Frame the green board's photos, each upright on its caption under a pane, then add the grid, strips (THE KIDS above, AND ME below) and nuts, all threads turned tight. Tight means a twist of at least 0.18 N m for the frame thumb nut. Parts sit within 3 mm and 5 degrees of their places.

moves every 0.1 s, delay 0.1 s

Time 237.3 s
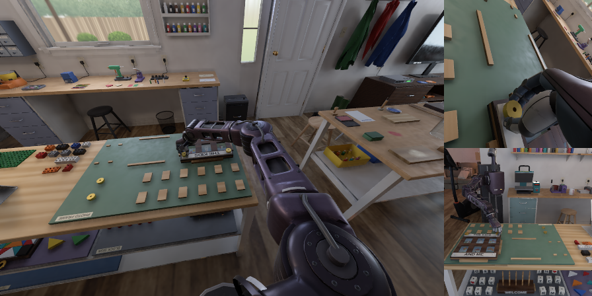C540 R452624384501600500430501571020t513522604i521555605m506554605r492535547l482535543e524561335

R501500499500551501500
R501500499501555500500
R501500499500558500500
R501500498500558500500e452500490
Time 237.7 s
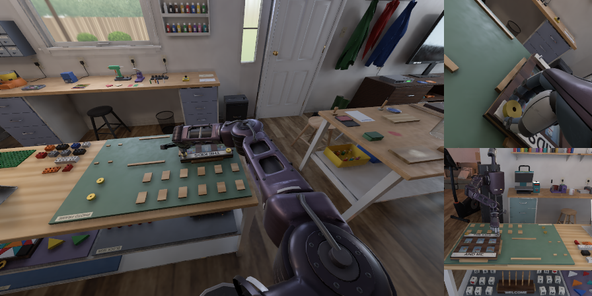C540 R452624385500600500494500600020t513521604i521554605m506553605r492535547l482535543e514562334

R500500498500543500500
R500499498501521499500
hold
R500499499500501500500
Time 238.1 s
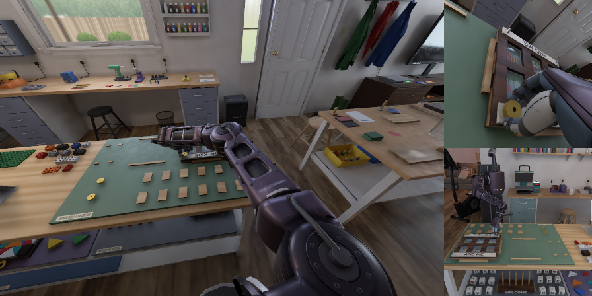C540 R452624384500600500532500595020t513521604i521554605m506553605r492535547l482535543e504562332

hold
R500500499
R500499500500499500500t501508498i499495499m500497499
R501498502500497500500t500502500i500499500m500499500
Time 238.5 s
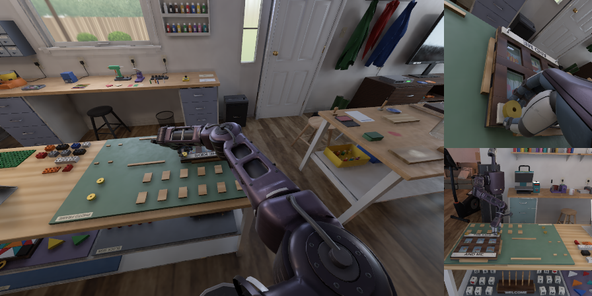C540 R452624384500600500532500595020t513521604i521554605m506553605r492535547l482535543e503562331

R498497505500496500500t500499500i500502500m500502500
R488497508501495500500t500497500i500504500m500504500
R480498507501495500500
R481499494501495500500
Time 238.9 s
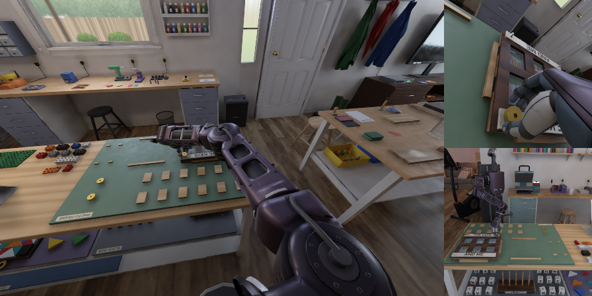C540 R448623387500600500526500596028t512516605i521557605m506556605r492535547l482535543e499563330

R495500482500495500500t501503500i500503500m500503500r500500501l500500501e511493504
R522498480500495500500i500502500r500500503l500499503e537482514
R540498487500495500500t500502500i499501500r500499503l500499502e550480515
R536500502499495500500l500499502e536490510
